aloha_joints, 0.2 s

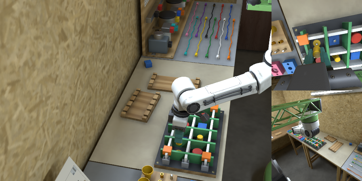R joints -95 75 95 65 -80 -76 27, 647 486 103, 5 0 -100, 2 -100 0, 22. Torso joints 553. Base. Camera 474 1520 1081, 25 -77 -59, -96 -28 -4
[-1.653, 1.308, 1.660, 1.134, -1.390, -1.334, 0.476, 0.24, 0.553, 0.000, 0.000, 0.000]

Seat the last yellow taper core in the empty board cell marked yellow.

[-1.650, 1.297, 1.662, 1.123, -1.384, -1.326, 0.481, 0.01, 0.553, 0.000, 0.000, 0.000]
